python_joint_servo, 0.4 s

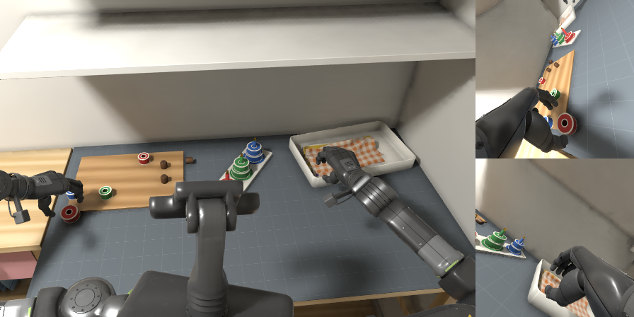R joints 99 67 -71 116 -126 33 -142, 626 -196 107, 54 30 -79, 69 38 61, 30, tips 15 24 124, 21 69 125, 4 69 125, -13 70 122, -28 72 109. L joints 109 112 -73 115 114 -64 -39, 398 474 63, 21 7 -97, -78 61 -12, 59, tips 15 -9 124, 24 -83 125, 6 -84 125, -10 -40 66, -21 -39 59. Torso joints 99. Base. Camera -198 -105 855, 73 14 -67, 19 -98 1
right.servo_j([1.734, 1.162, -1.247, 2.016, -2.191, 0.571, -2.479])
right.gripper.move(0.030)
right.move_thumb(0.015, 0.024, 0.124)
right.move_index(0.021, 0.069, 0.125)
right.move_middle(0.004, 0.069, 0.125)
right.move_ring(-0.013, 0.070, 0.122)
right.move_little(-0.028, 0.072, 0.109)
left.servo_j([1.896, 1.955, -1.278, 2.005, 1.997, -1.113, -0.678])
left.gripper.move(0.059)
left.move_thumb(0.015, -0.009, 0.124)
left.move_index(0.024, -0.083, 0.125)
left.move_middle(0.006, -0.084, 0.125)
left.move_ring(-0.010, -0.040, 0.066)
left.move_little(-0.021, -0.039, 0.059)
torso.move(0.099)
base.move(0.000, 0.000, 0.000)

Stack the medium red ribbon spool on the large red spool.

right.move_index(0.021, 0.070, 0.125)
right.move_middle(0.004, 0.070, 0.125)
left.servo_j([1.877, 1.961, -1.354, 2.009, 1.991, -1.028, -0.732])
left.gripper.move(0.060)
left.move_index(0.024, -0.084, 0.125)
